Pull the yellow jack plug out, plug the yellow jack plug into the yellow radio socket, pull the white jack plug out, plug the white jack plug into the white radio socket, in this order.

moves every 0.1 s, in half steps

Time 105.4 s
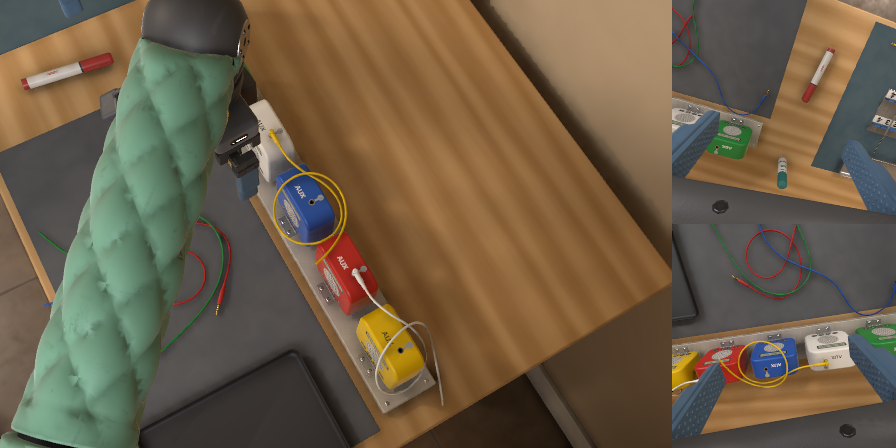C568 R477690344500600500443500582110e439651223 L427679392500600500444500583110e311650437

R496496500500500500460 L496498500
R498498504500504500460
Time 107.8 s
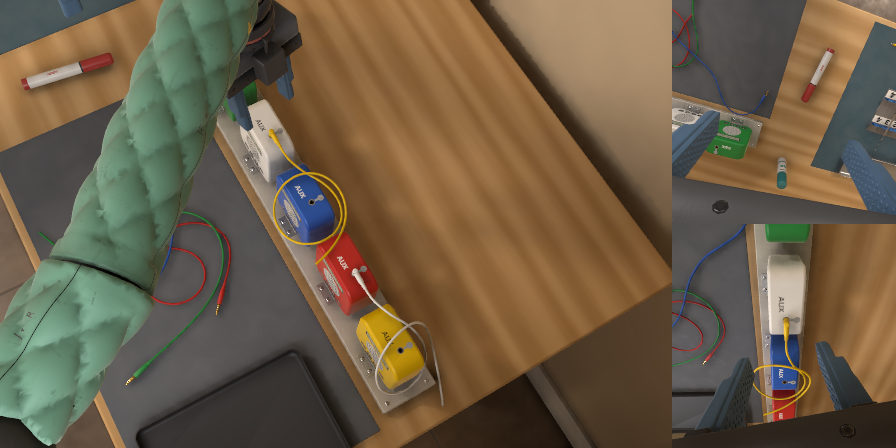C568 R488709369515597483575500567056e435654257 L427679393500600500444500583110e311650437

R500510508496532496500
R500508506496526496500
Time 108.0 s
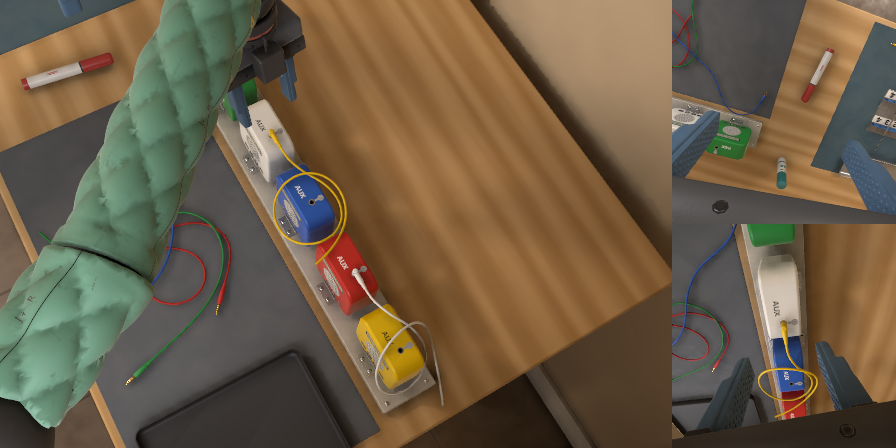C568 R489710369514597480582501558056e435655261 L427679393500600500444500583110e311650437

R500506502498520498500
R498502500500514498500
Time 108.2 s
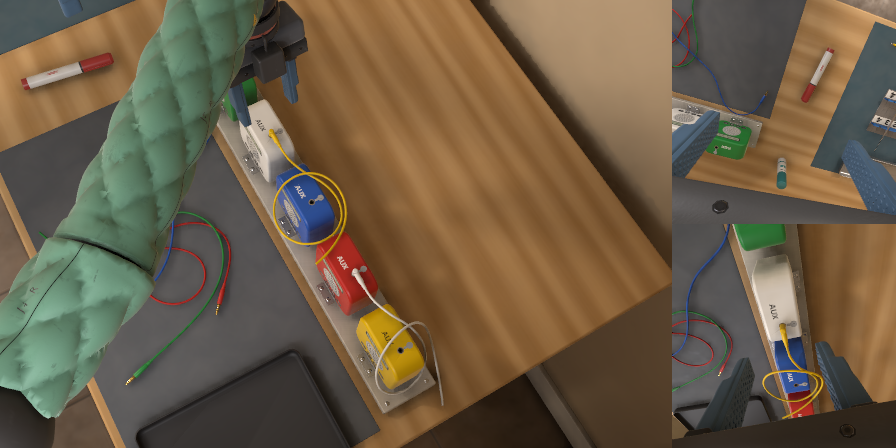C568 R489711370513597478585500552056e434656263 L427679393500600500444500583110e311650437

R498500500500508498500
L498496498
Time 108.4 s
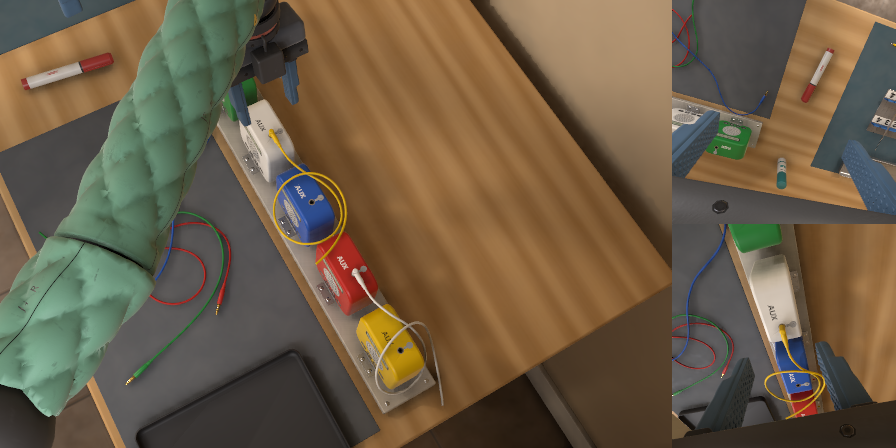C568 R489711370513597478587500550056e434656263 L427679393500600500443500583110e311650437

hold
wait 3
R496494498
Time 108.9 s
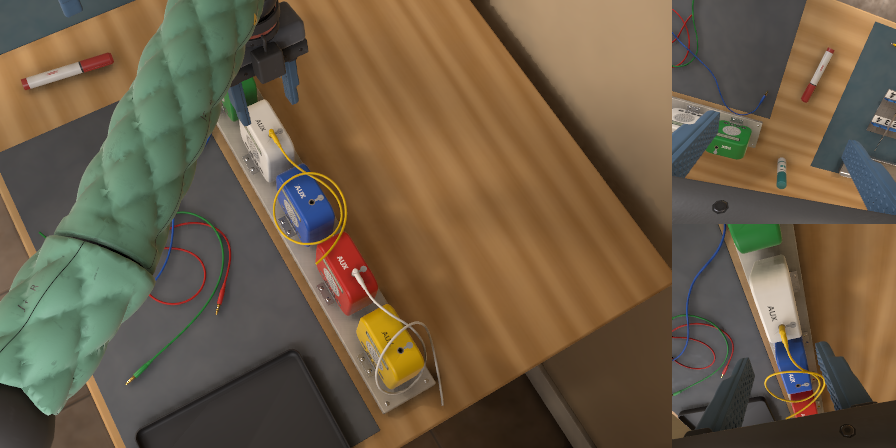C568 R489711370513597478586500550056e434656263 L427679393500600500443500583110e311650437

R496494496
R496494496
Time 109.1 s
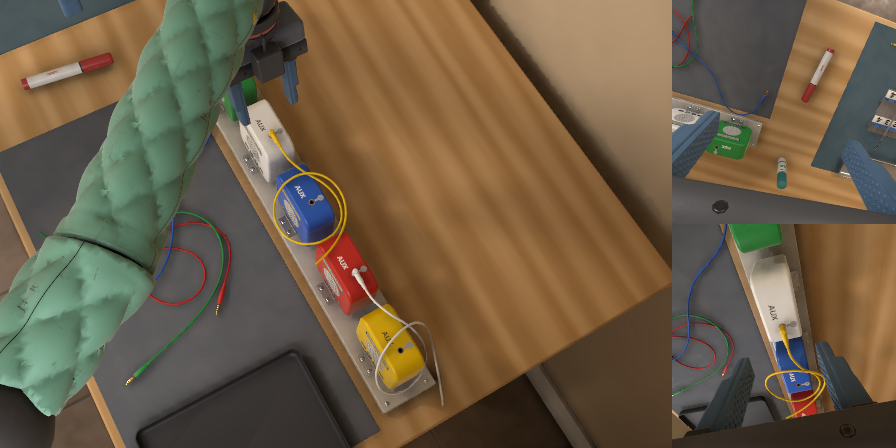C568 R489711370513597478586500550056e434656263 L427679393500600500444500583110e311650437

hold
hold
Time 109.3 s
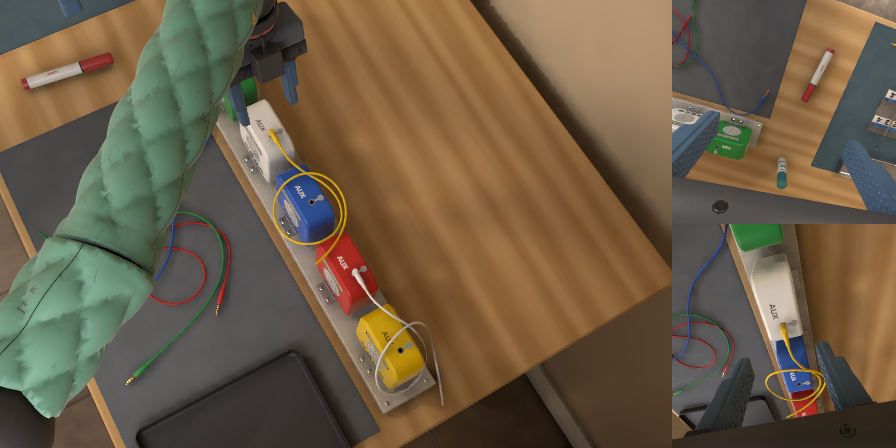C568 R489711370513597478586500550056e434656263 L427679393500600500444500583110e311650437

hold
R500512496500502500468
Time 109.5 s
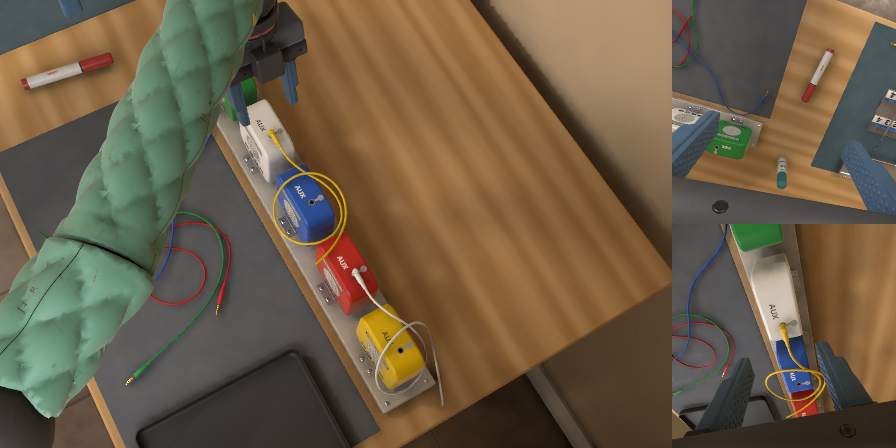C568 R489711370513597478587500550056e434656263 L427679393500600500444500583110e311650437

R502528494
R506542490500502500500
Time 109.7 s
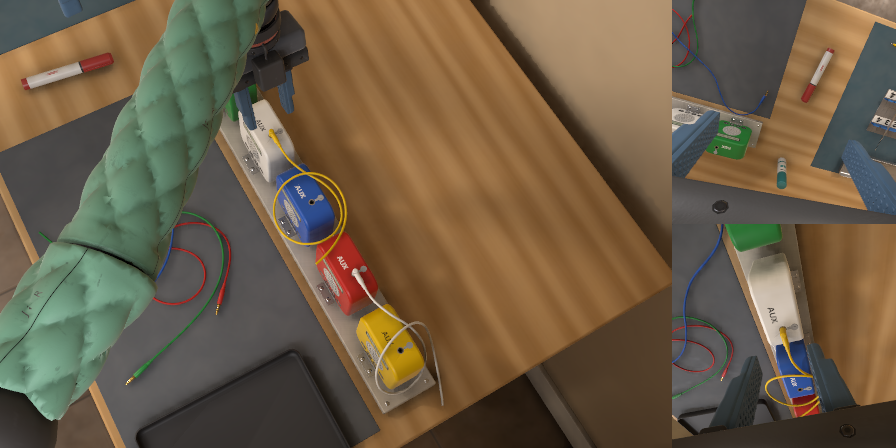C568 R489715369513597478587500549031e434658263 L427679393500600500444500583110e311650437

R506544490500502500500
R504540490e495526522
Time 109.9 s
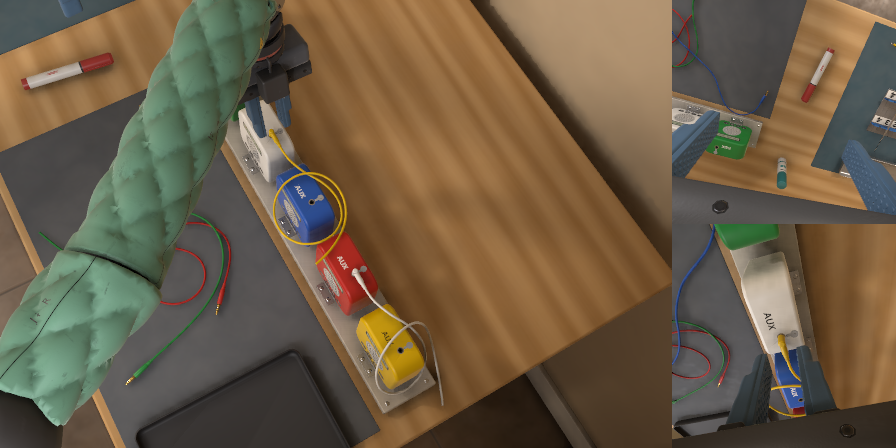C568 R490721368512597477587500549024e434661262 L427679393500600500444500583110e311650437

R502528492
R500516494
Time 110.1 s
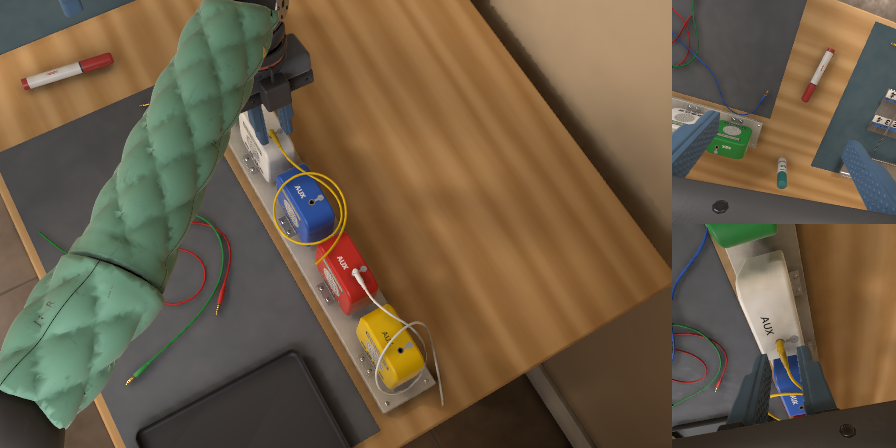C568 R491723367513597477587500549024e435661261 L427679393500600500444500583110e311650437

R498512496
R498506498
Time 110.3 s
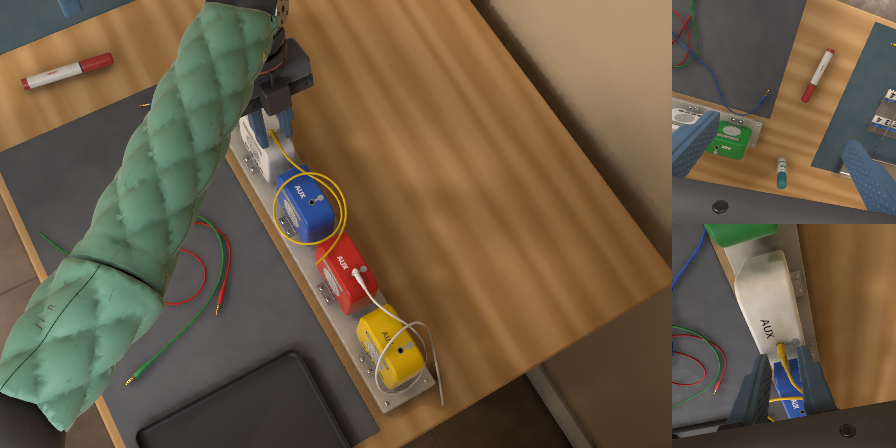C568 R491725367513597477587500549024e435662261 L427679393500600500444500583110e311650437

hold
hold
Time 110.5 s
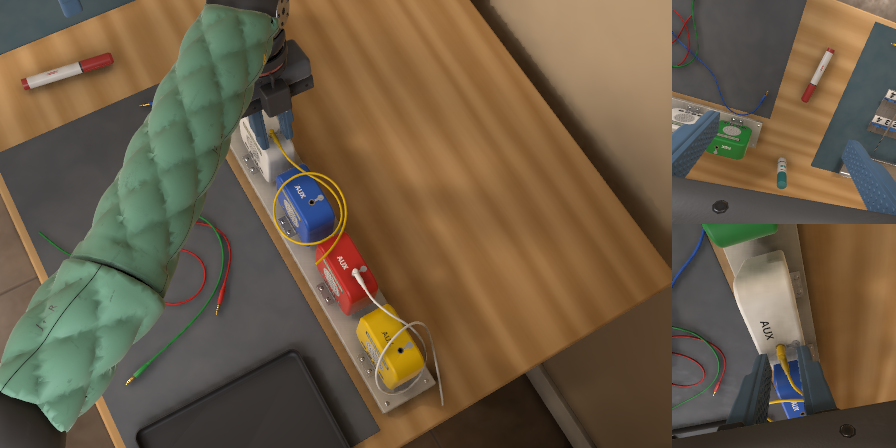C568 R491725367513597477587500549024e435663261 L427679393500600500444500583110e311650437

R496496500500500500476
hold
hold
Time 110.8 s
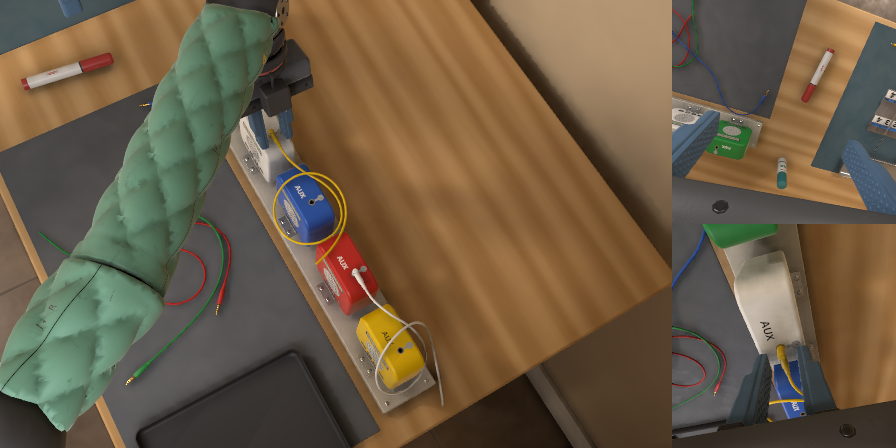C568 R491725367513597477587500549016e435663261 L427679393500600500444500583110e311650437

R498496498
hold
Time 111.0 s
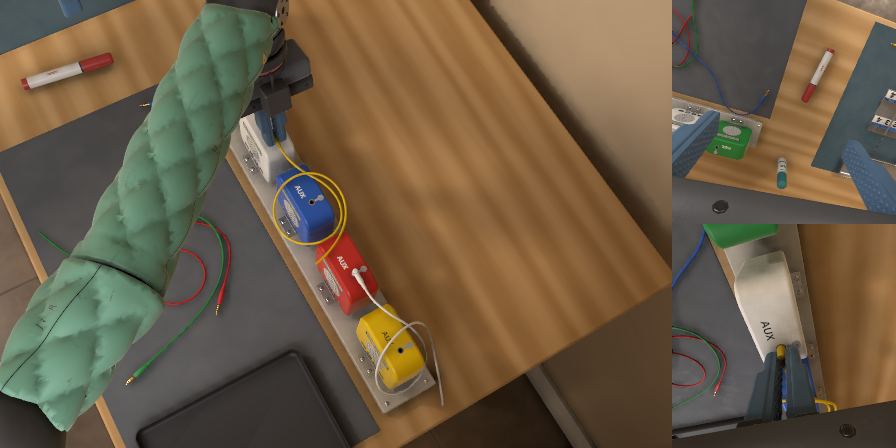C568 R491725367512597477587500549006e435663261 L427679393500600500444500583110e311650437

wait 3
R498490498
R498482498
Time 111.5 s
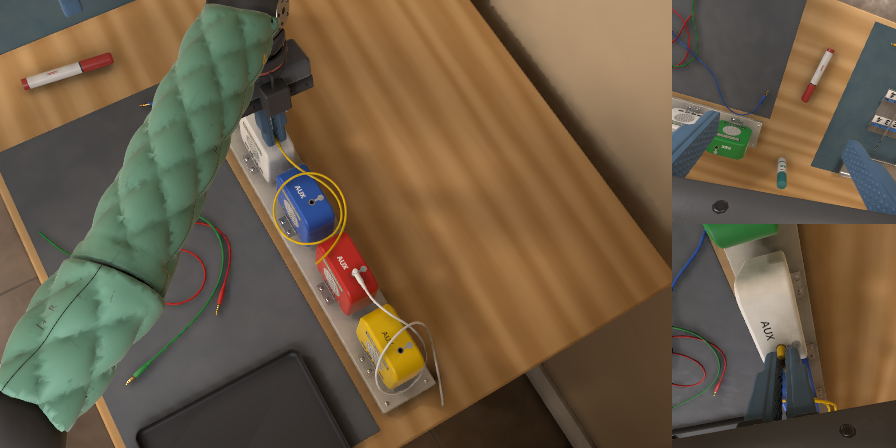C568 R491725367512597477587500549006e435663261 L427679393500600500444500583110e311650437

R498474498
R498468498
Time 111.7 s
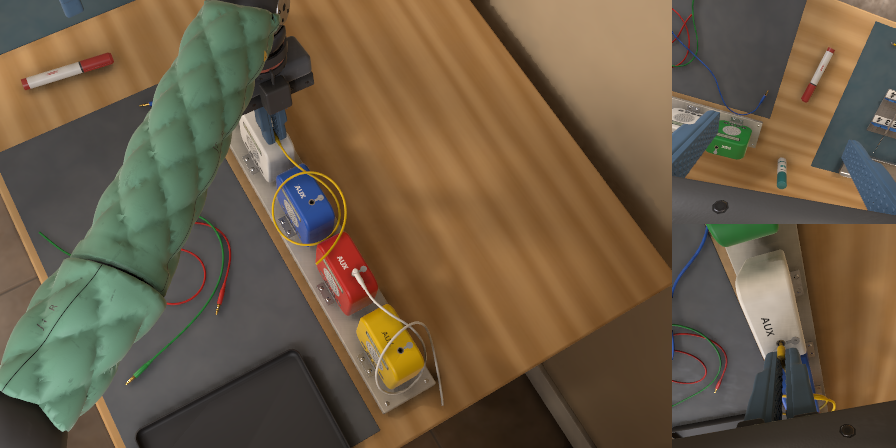C568 R491723367512597477587500549007e435662261 L427679393500600500444500583110e311650437

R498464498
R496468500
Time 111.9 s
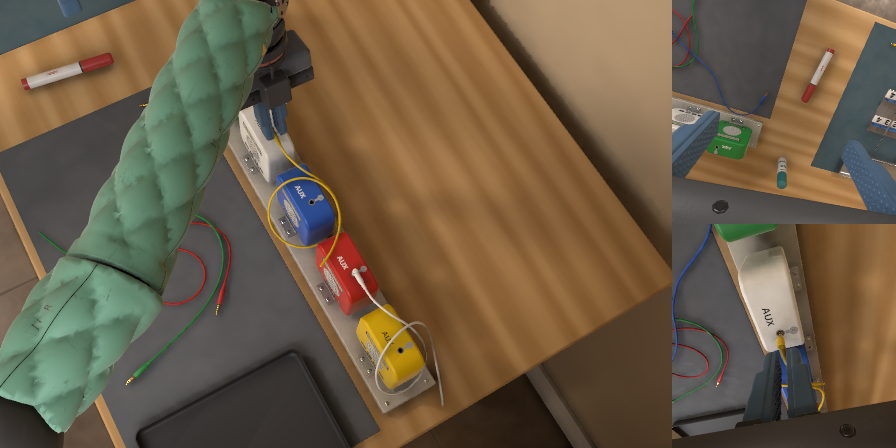C568 R491719367513597478587500549007e435661261 L427679392500600500444500583110e311650437

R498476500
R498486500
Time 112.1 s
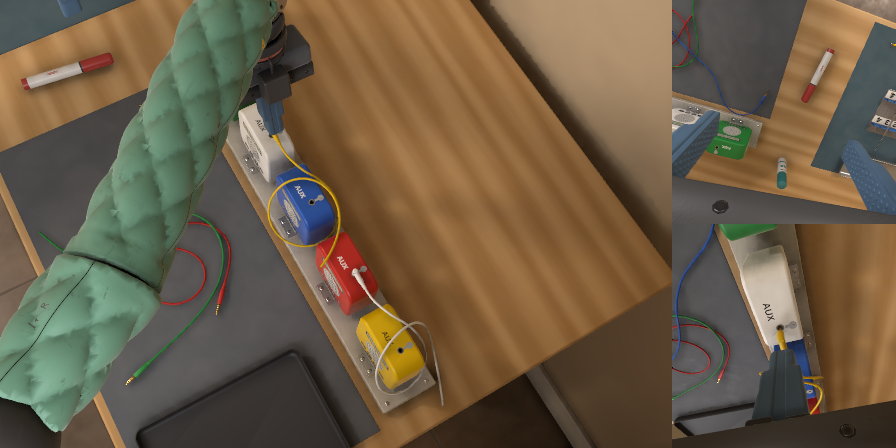C568 R491717367513597477587500549000e435660261 L427679393500600500444500583110e311650437

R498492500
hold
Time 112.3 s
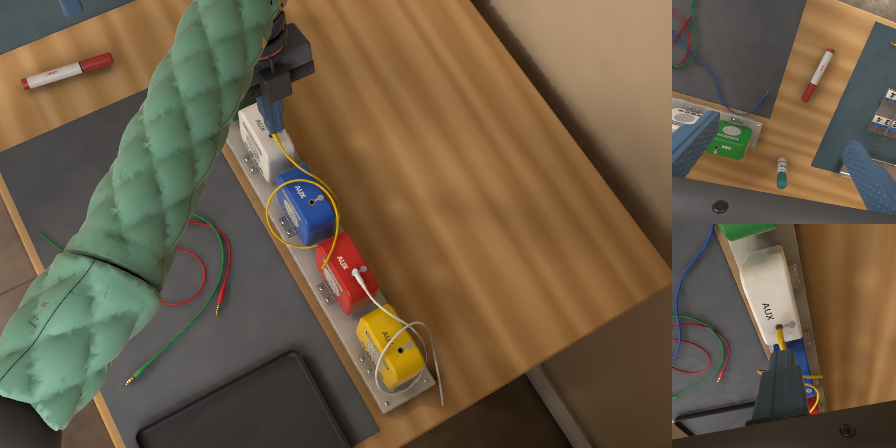C568 R491717367512597477587500549000e435659261 L427679393500600500444500583110e311650437

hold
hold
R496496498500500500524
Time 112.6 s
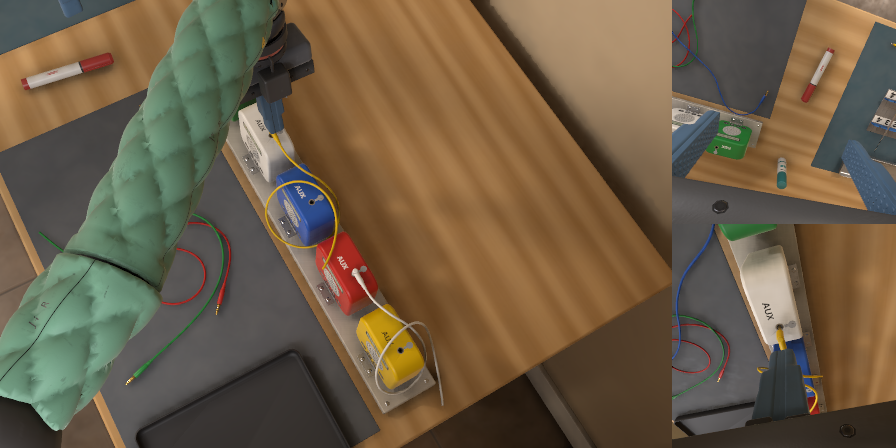C568 R491717367513597477587500549000e435659261 L427679393500600500444500583110e311650437

hold
hold
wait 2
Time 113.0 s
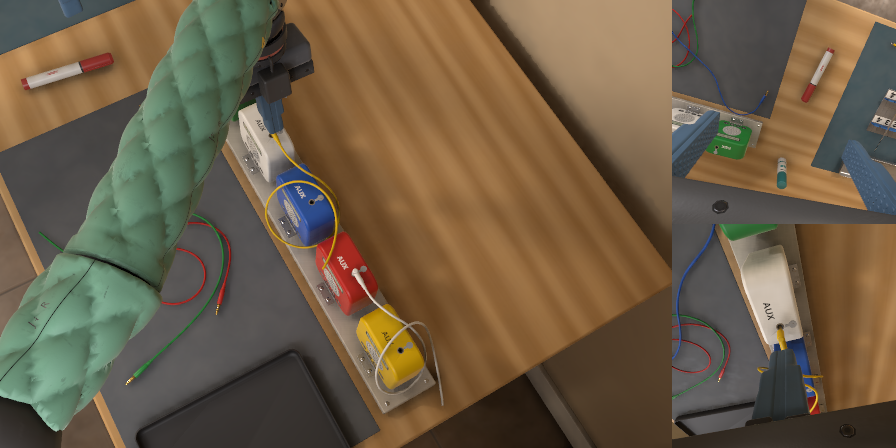C568 R491717367512597477587500549000e435659261 L427679393500600500444500583110e311650437

hold
hold
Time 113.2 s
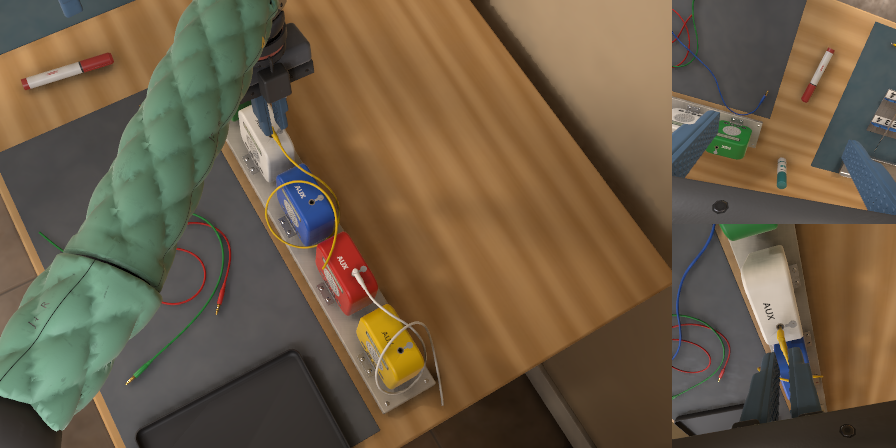C568 R491717367512597477587500549021e435659261 L427679393500600500444500583110e311650437

hold
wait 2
R496506500500502500500
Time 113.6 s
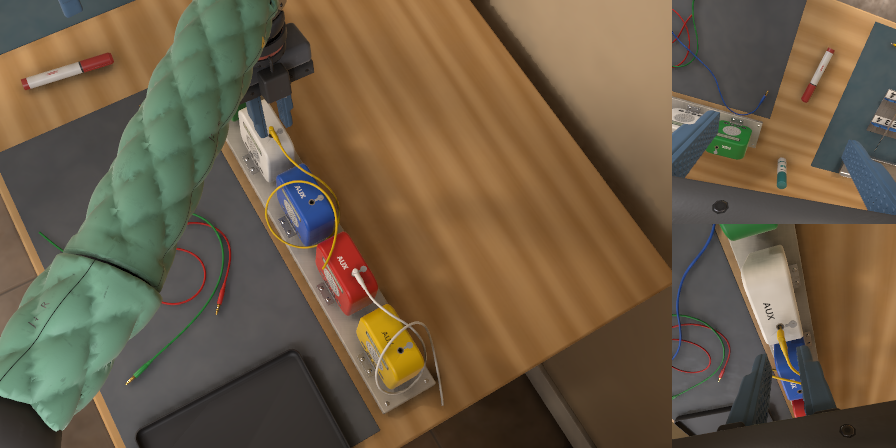C568 R491717367512597477587500549024e435659261 L427679393500600500444500583110e311650437

R496514502500504500500
R496520500
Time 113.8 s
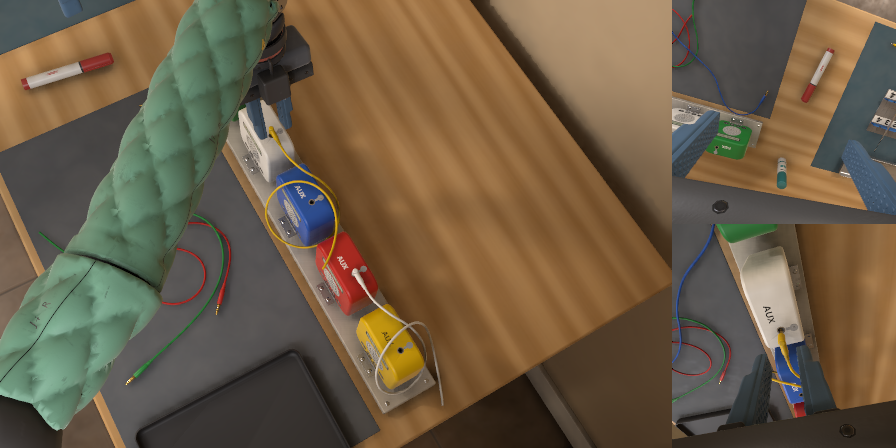C568 R490719367512597477588500547024e435660261 L427679393500600500444500583110e311650437

R498518498
R498512496
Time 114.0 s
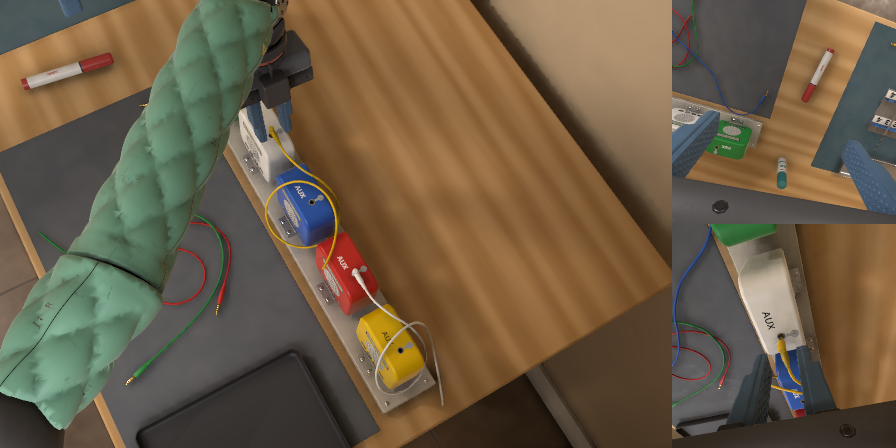C568 R490721367512597477588500547024e435662261 L427679393500600500444500583110e311650437

R498506498
hold
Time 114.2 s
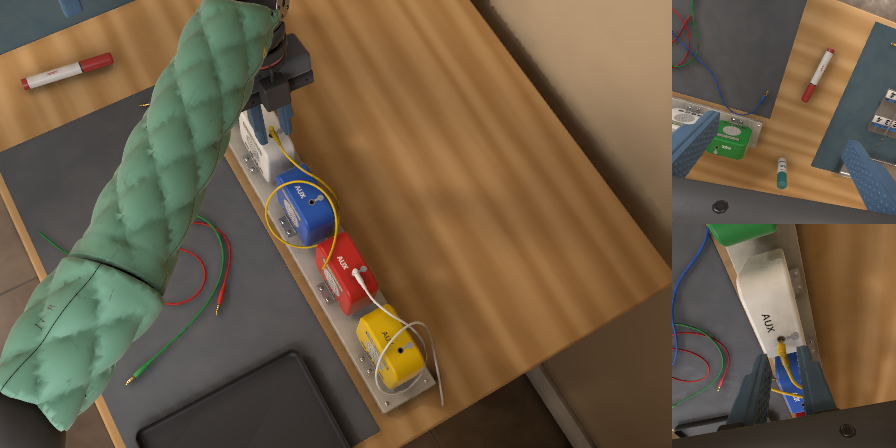C568 R491722367512597477588500547024e435662261 L427679393500600500444500583110e311650437

hold
R496498498502500500476
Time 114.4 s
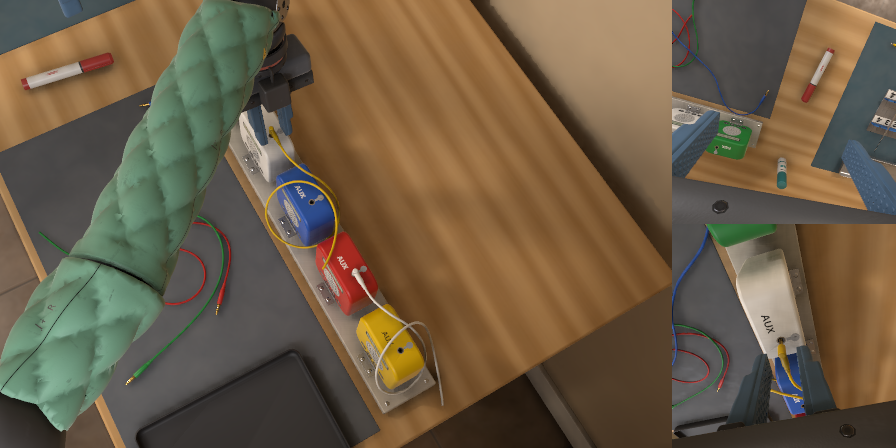C568 R490722367512597477588500547024e435662261 L427679393500600500444500583110e311650437

hold
R498496498
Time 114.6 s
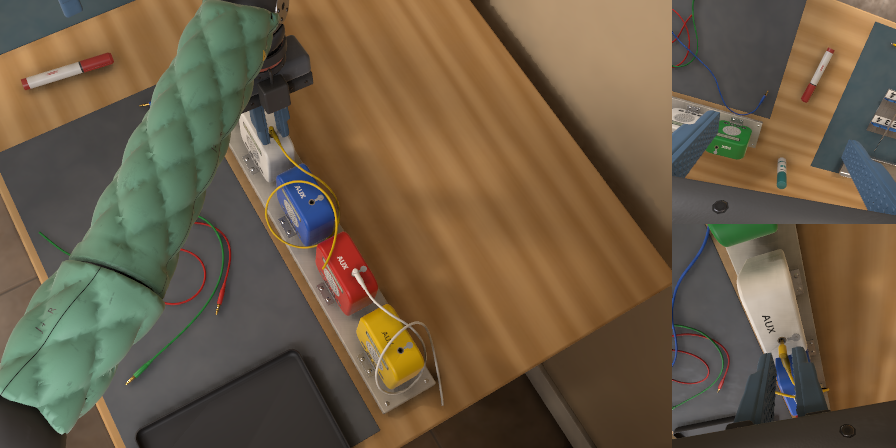C568 R490723367512597478588500547007e435663261 L427679393500600500444500583110e311650437

hold
L496498500
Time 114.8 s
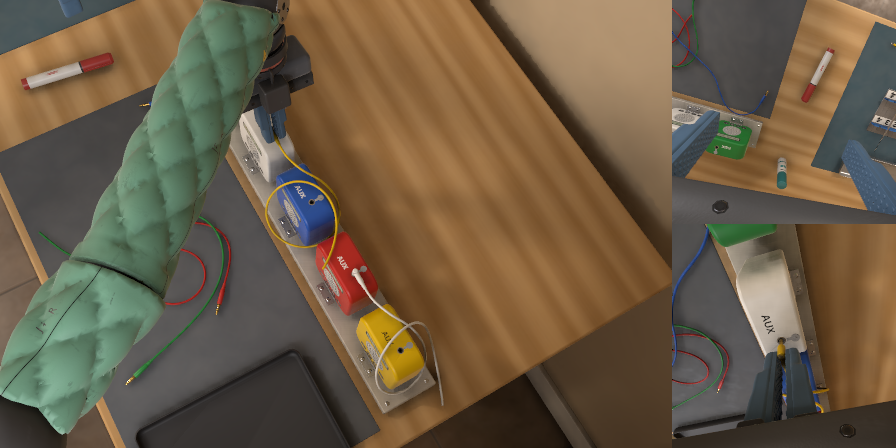C568 R490723367512597478588500547006e435663261 L427679393500600500444500583110e311650437

hold
hold
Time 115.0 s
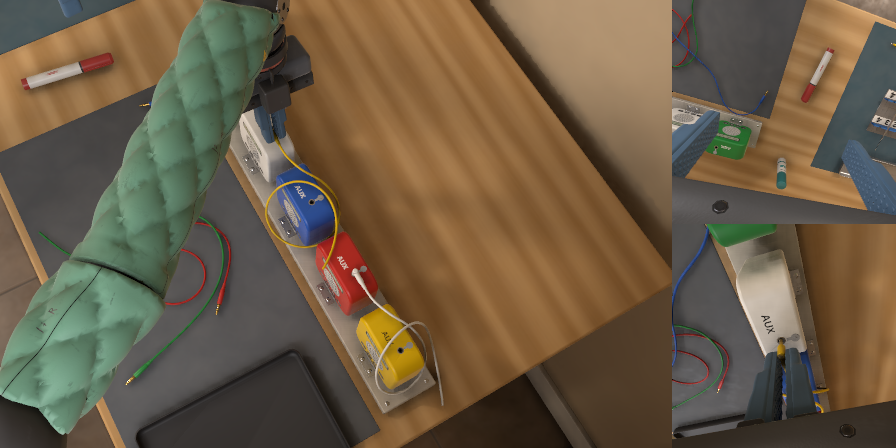C568 R490723367512597478588500547006e435663261 L427679393500600500444500583110e311650438

L498496498
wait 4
R496494500
hold
hold
R496486500
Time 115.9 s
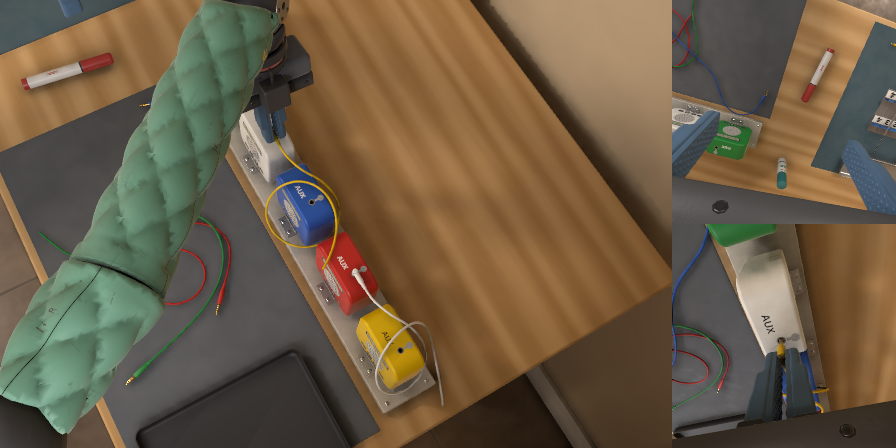C568 R490722367512597478588500547006e435663261 L427679393500600500444500583110e311650438

R496480500
R496474500
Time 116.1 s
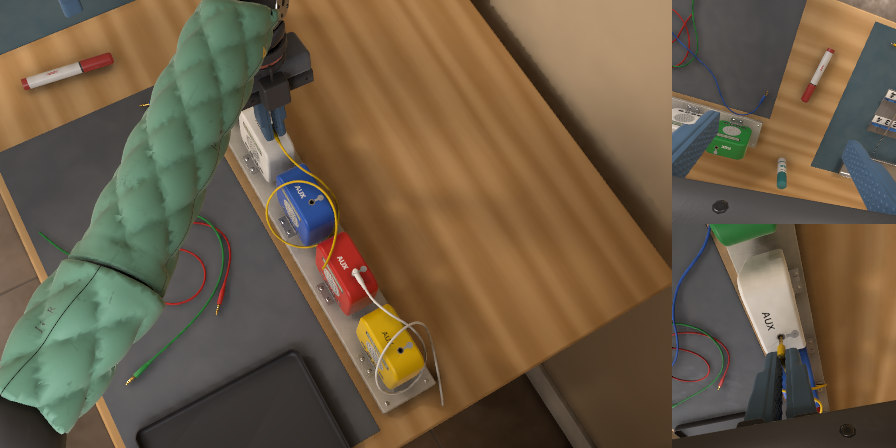C568 R490720367512597478588500547006e435662261 L427679393500600500444500583110e311650438

R496476498
R498480498
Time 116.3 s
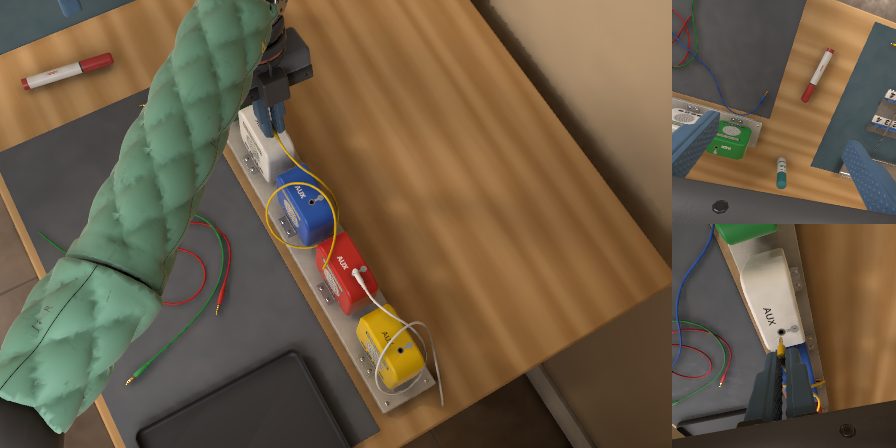C568 R490718367512597478588500547006e435661261 L427679393500600500444500583110e311650438

R498484500
R498490500
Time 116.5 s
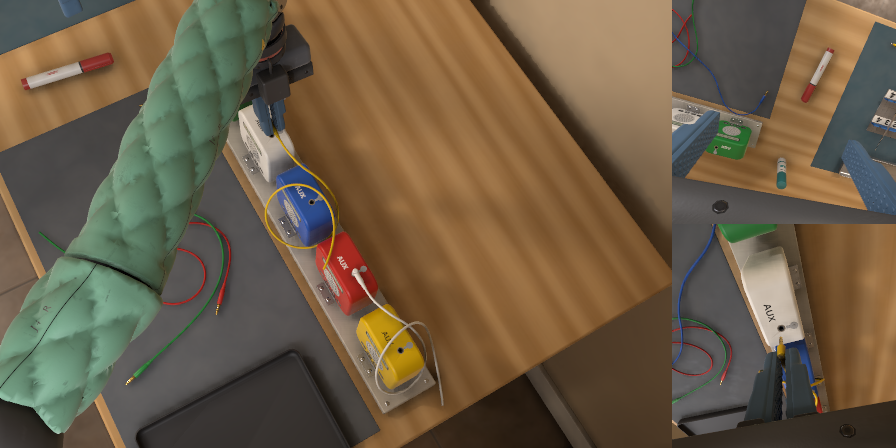C568 R490717367512597478588500547006e435660261 L427679393500600500444500583110e311650437

hold
R498496498
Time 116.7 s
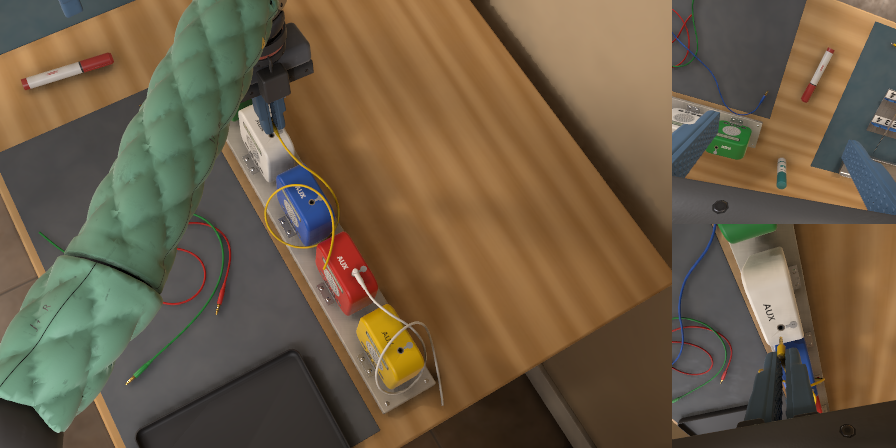C568 R490717367512597478588500547006e435660261 L427679393500600500444500583110e311650437

hold
hold
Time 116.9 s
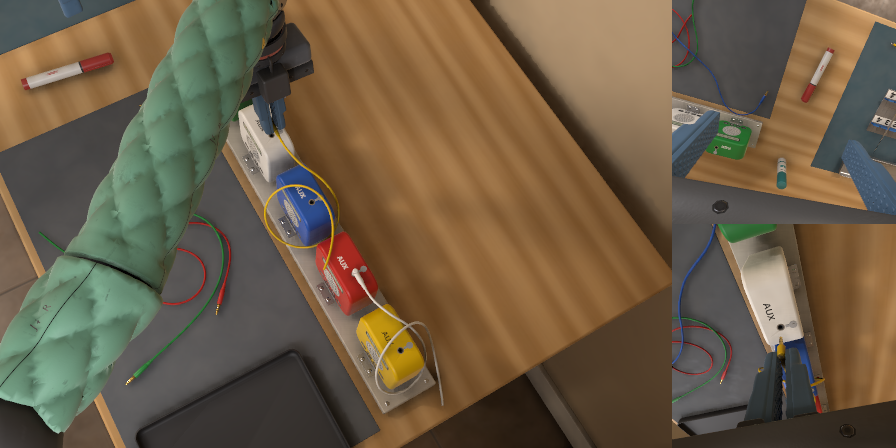C568 R490717367512597478588500547006e435660261 L427679393500600500444500583110e311650437

hold
R500482492
R505464482e497488514 Le514506491
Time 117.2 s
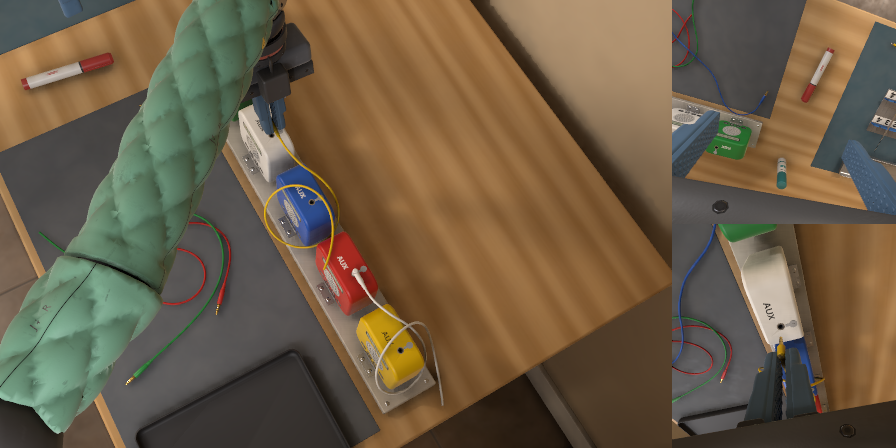C568 R490716367512597478588500547006e435660260 L427679393500600500444500583110e311650437

R518446461
R529442441
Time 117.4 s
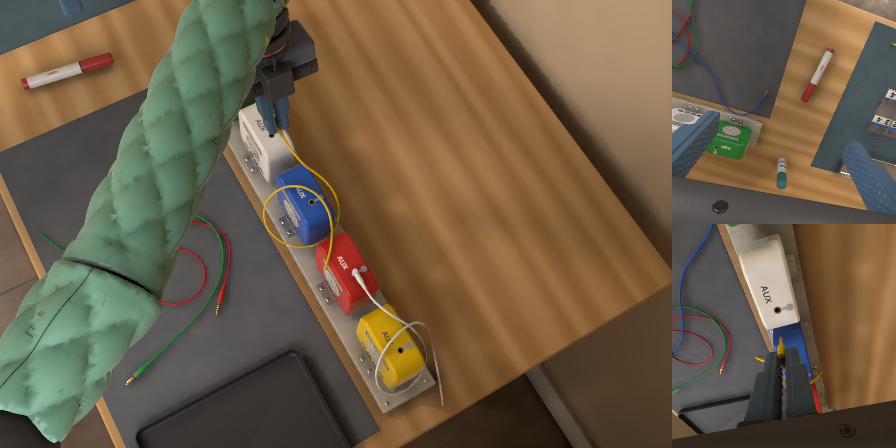C568 R492711363512597478588500547006e436656257 L427679393500600500444500583110e311649437

R542458420500500502500
R550478408e506500458
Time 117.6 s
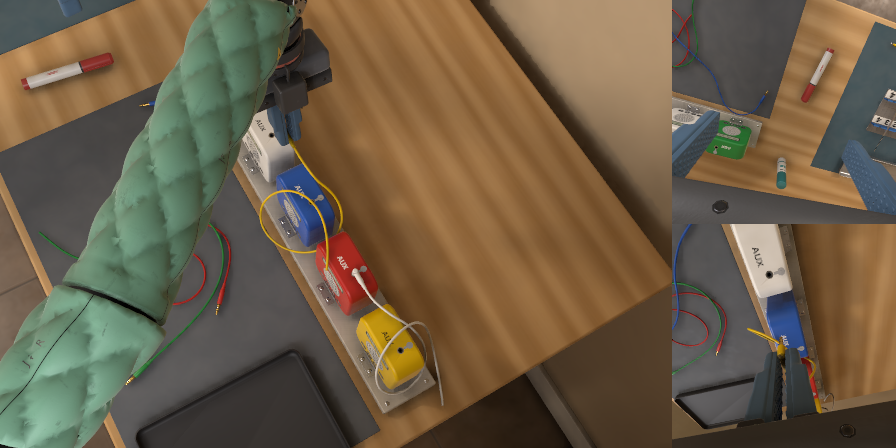C568 R497706356512597478588500547006e437655251 L426679393500600500444500583110e311649438

R553494399e508504456
R553496401e506506458
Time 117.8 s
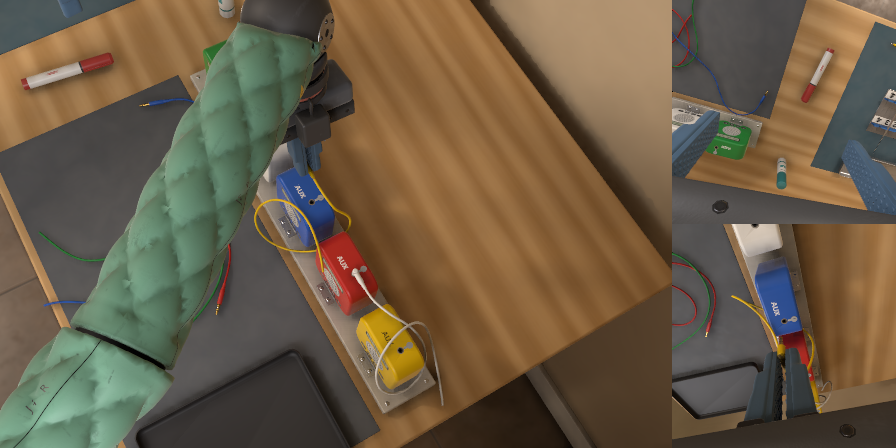C568 R503705345511597478588501547006e438654243 L427679393500600500443500582110e311650437

R553496401e506510464
R551496401500502500500e504514464
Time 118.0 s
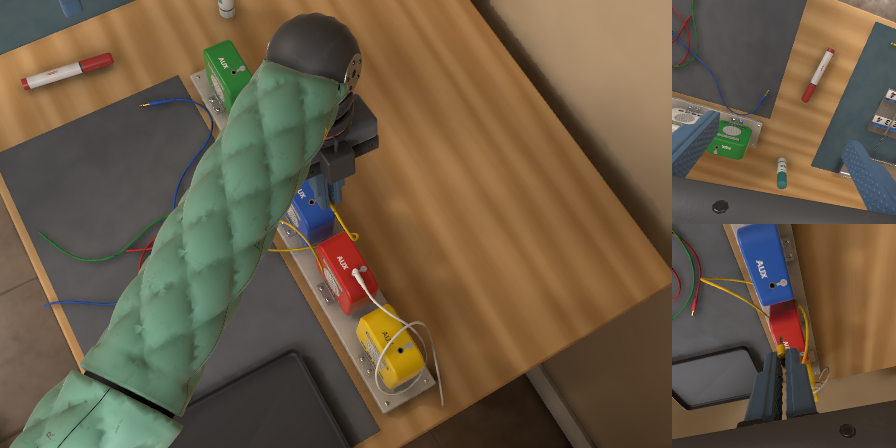C568 R509706334511597478588501547006e439654236 L427680393500600500444500583110e311650437

R551494403e502510468
R553494399500500500500e500510466
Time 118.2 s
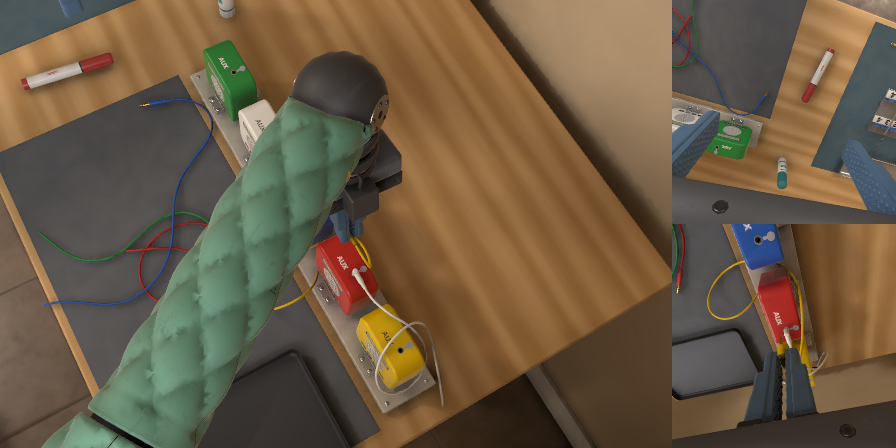C568 R515705324511597478588501547006e439654229 L427679393500600500444500583110e311649438

R551498401e501508474
R551500403
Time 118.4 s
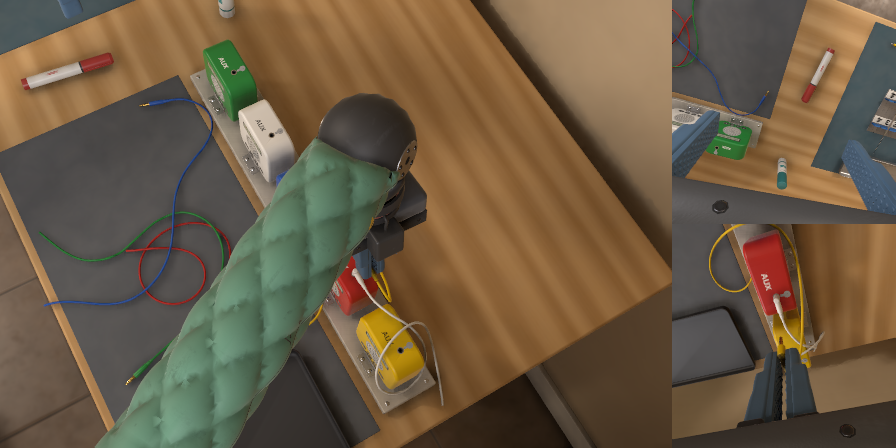C568 R521705314511597478588501547006e439654222 L427679392500600500444500583110e311649438

R546514414500500500500
R540528424
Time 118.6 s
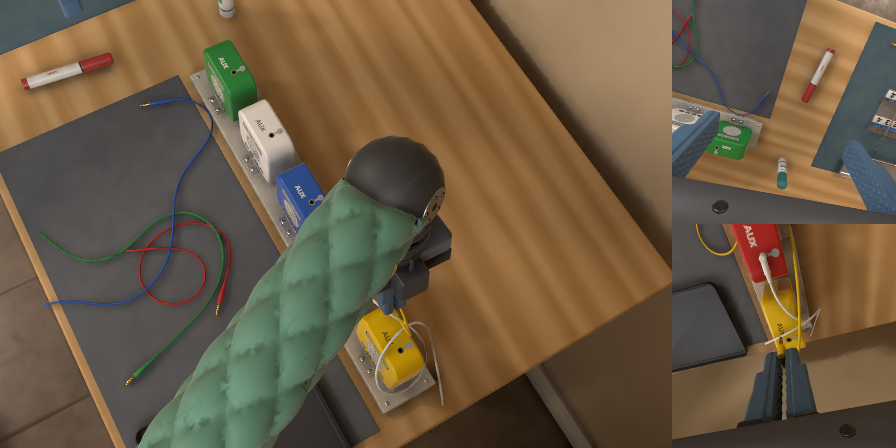C568 R527707304510597479588501547006e439655217 L427679393500600500444500583110e311650438

R526536449
R516536465
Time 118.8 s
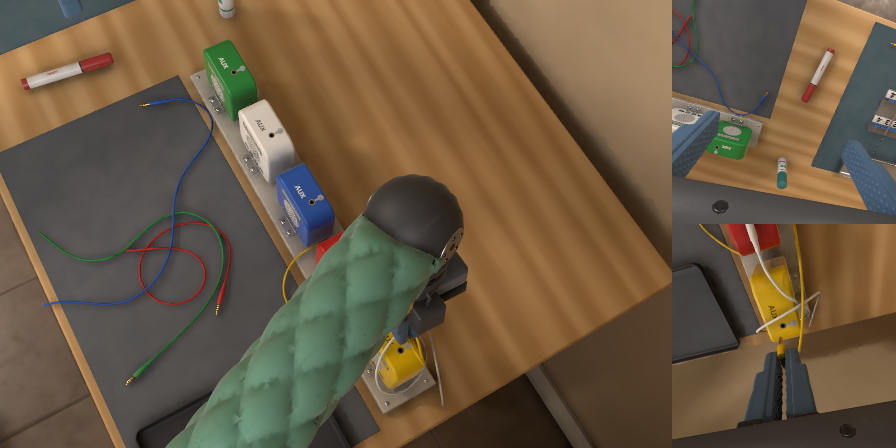C568 R531711298510597478588501547006e439658215 L427679393500600500444500583110e311650438

R505528484500500500500e503516524
R502518492
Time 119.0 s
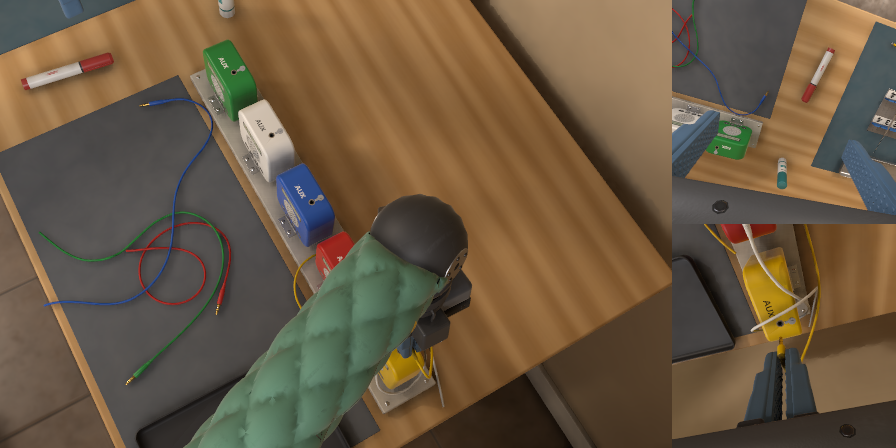C568 R532715296510597478588501547006e439659214 L427679393500600500444500583110e311650438

R498508496
R498504496
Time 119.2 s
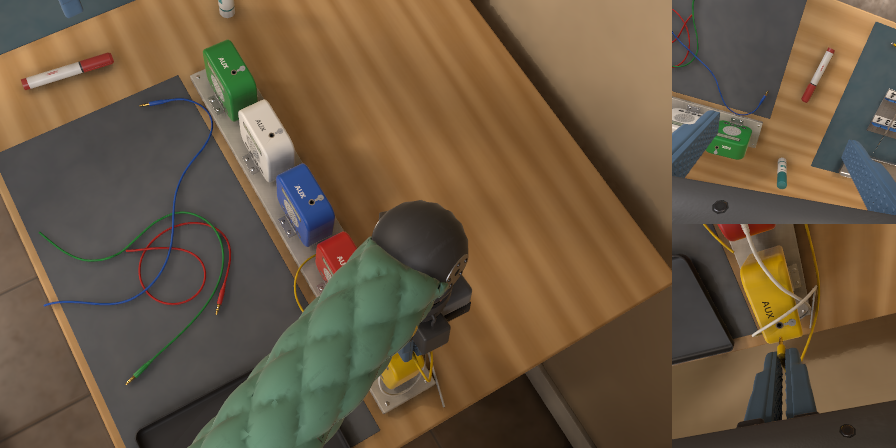C568 R532716295510597478588501547006e439659213 L427679393500600500444500583110e310650438

hold
hold
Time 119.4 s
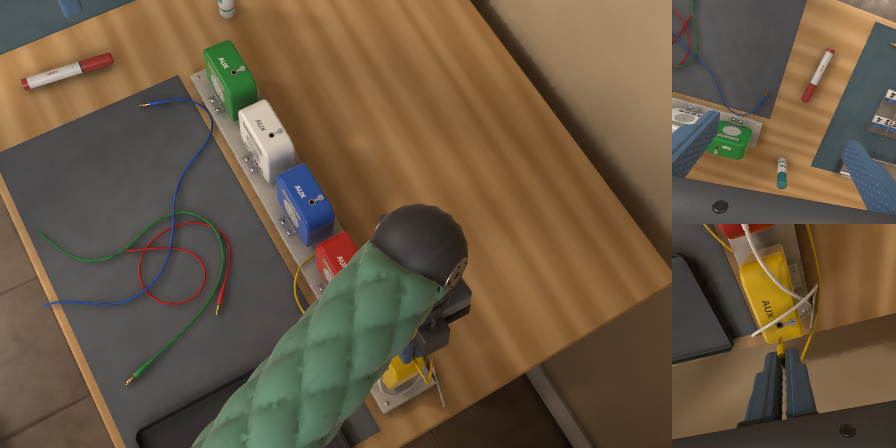C568 R532717295510597478588501547006e439659213 L427679393500600500444500583110e311650438

hold
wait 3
R496496502
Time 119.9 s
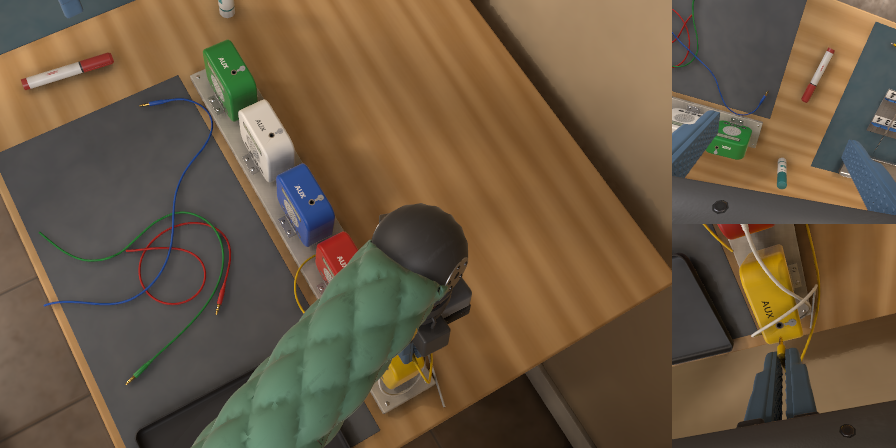C568 R532717295510597478588501547006e439659213 L427679393500600500444500583110e311650438

hold
R496496502
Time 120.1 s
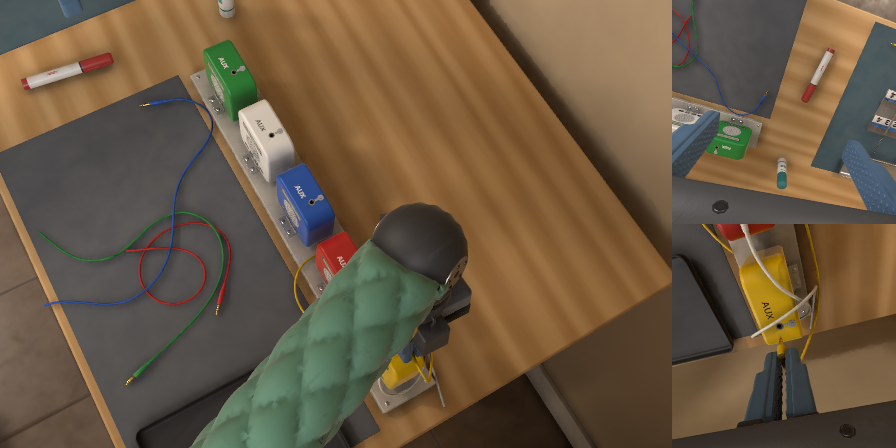C568 R532717295510597478588501547006e439659214 L427679393500600500444500583110e311650438

hold
hold
R496504502500500502500
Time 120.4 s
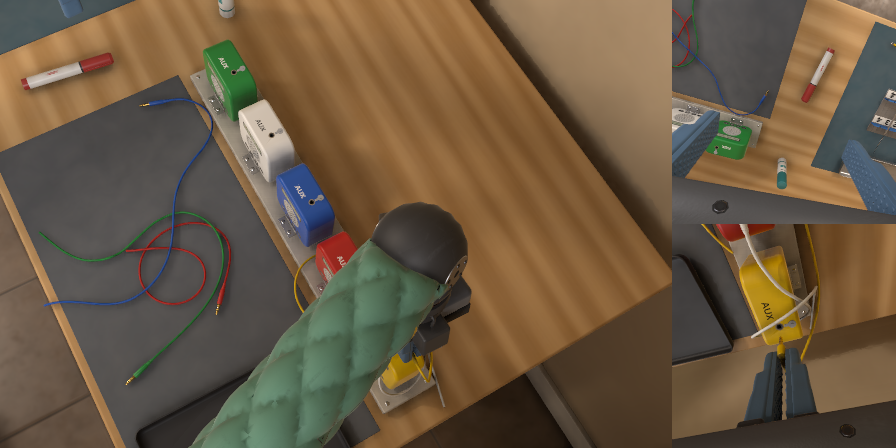C568 R532717295510597478588501547006e439659214 L427679393500600500444500583110e311650438

R494510502
R494514502
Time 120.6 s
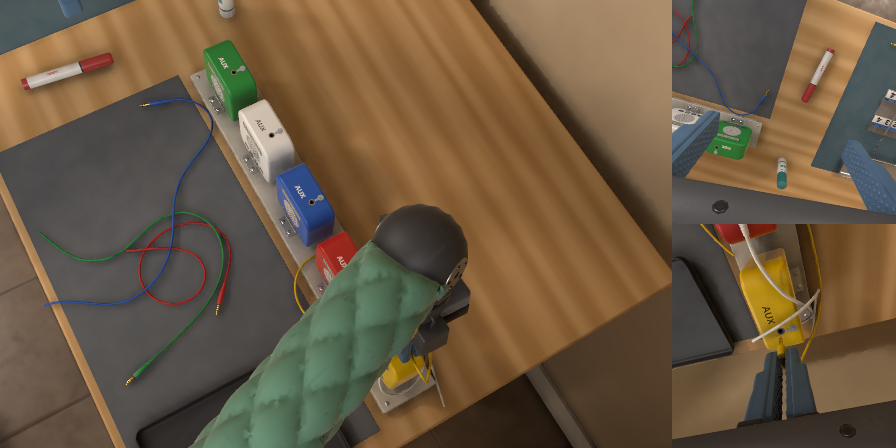C568 R532719296509597478588502547006e439660214 L427679393500600500444500583110e311650438

R496510500
R496508500
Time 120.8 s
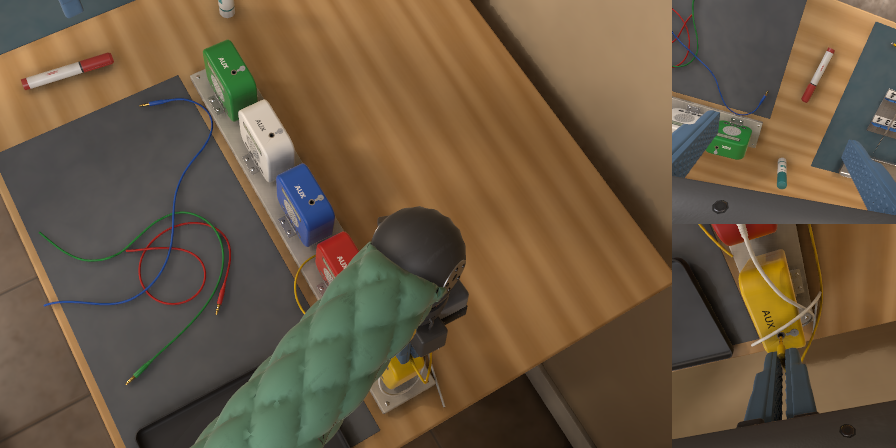C568 R532721296509597478588502547006e439661214 L427679393500600500444500583110e311650438

R496506500
R496506500
